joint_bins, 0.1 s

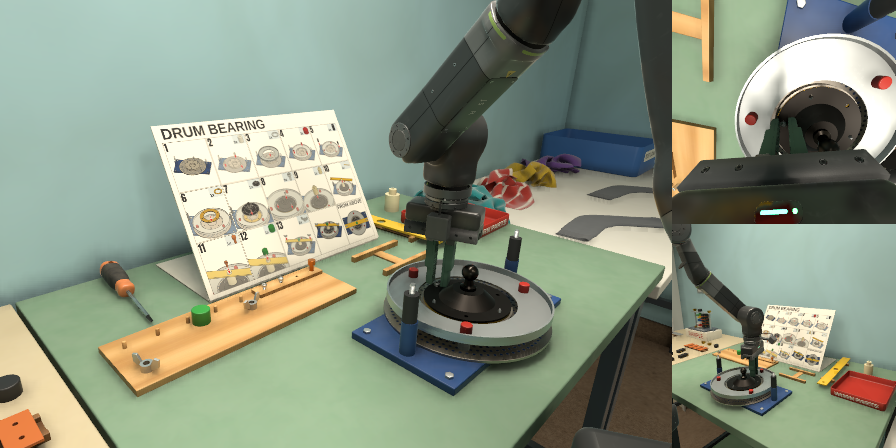R joints 43 37 97 0 46 -123, 339 -353 905, 0 0 -100, -98 19 0, 12. Torso joints 464. Base. Camera 320 348 1239, 24 -91 -34, -96 -27 2

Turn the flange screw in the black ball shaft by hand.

128 128 128 128 128 83 29 128 128 128 128
